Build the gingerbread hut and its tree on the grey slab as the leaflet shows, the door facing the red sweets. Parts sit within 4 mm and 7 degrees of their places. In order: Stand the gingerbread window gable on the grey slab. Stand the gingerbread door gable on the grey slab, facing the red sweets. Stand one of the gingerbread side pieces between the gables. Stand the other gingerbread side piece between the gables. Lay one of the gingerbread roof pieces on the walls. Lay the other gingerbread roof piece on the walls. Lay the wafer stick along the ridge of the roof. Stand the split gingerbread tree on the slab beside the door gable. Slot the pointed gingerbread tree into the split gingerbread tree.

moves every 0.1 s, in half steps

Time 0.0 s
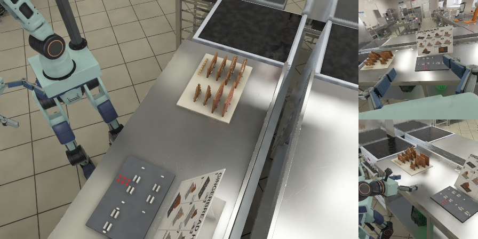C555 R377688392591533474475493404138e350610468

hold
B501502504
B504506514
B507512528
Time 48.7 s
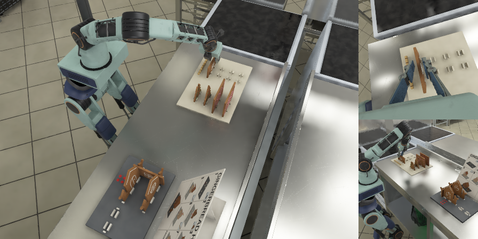C555 R544754523521586546591501459028e463653451

hold
R500502500
hold
R500500500500500500472
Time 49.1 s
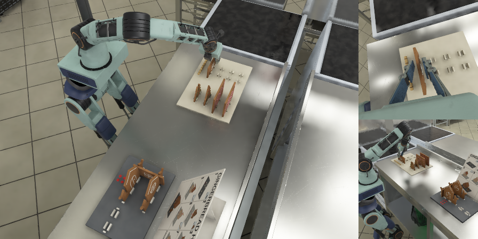C555 R545755523521586546591500459028e464653451

hold
hold
hold
hold
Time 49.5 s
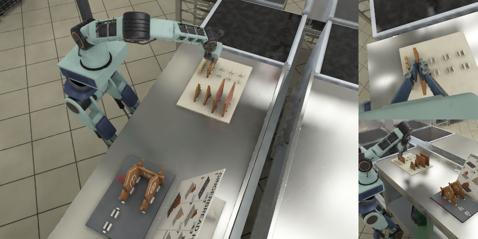C555 R544755523521586546591500459007e464653451

hold
R500488500
R499468498e487486498
R493450485500504500500e472472492
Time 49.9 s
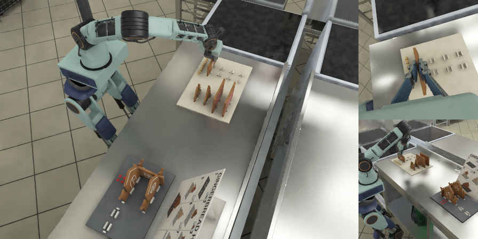C555 R544752523521586546591500459006e463652451

R485436465500510500500e454458485
R476436447500514500500e439454479
R469444432500516500500e430456475
R467454424501518502500e426462476
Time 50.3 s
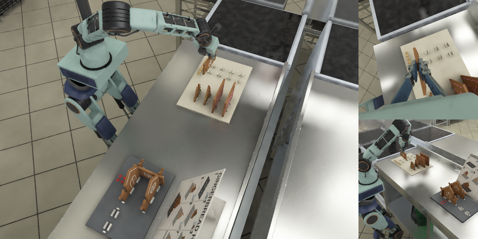C555 R538738510527586543585499448006e449641447

R465460419501520502500e424466477
R463464413500520500500
R461468412500520500500
R461472412501522502500
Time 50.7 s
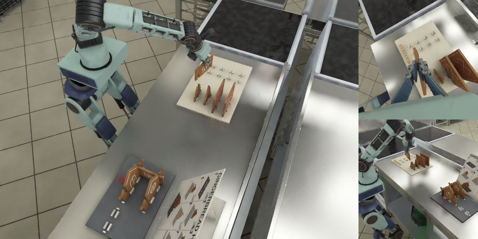C555 R530730491534586538576499435006e432634443

R461476412501522502500e426480491
R460478410501522502500e428486490
R459478406501524502500e430484496
R457480406501524502500e432484502
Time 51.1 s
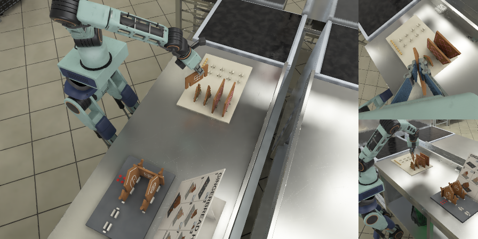C555 R522725473539586533565500424006e415629442

R459482406500522500500e436488503
R458482404500522500500e439490506
R456482403500524500500e444492507
R456484405501524502500e448494507
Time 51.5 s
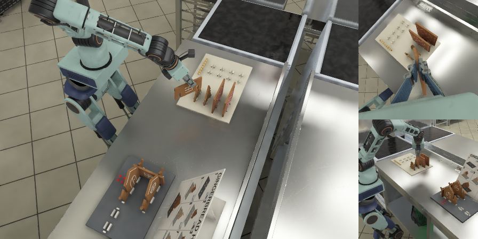C555 R511721449545586525548500412006e401627443

R456486403499524502500e455496510
R457486400498526501500e459498510
R458484402500526500500e465498509
R456486403501524502500e469498507
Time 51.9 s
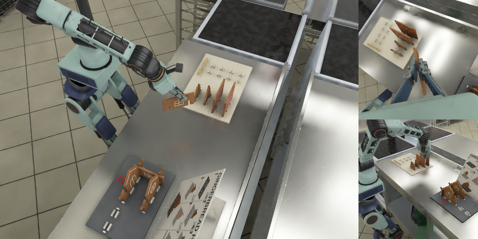C555 R501717427548586516530501405006e391627444

R455486401500524500500e474500504
R455488401498524501500e476502503
R456488405498524501500e482504501
R458488404500526500500e485504498
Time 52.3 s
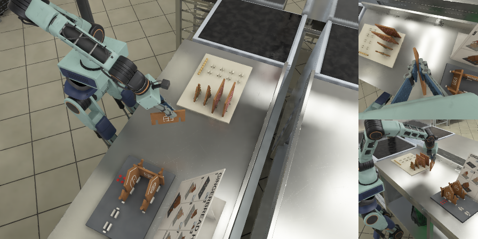C555 R493715408550586508514501401006e386628445

R459490406500524500500e490506495
R456492405499524502500e493508492
R457492406499524502500e495510491
R460494410498524501500e497510489
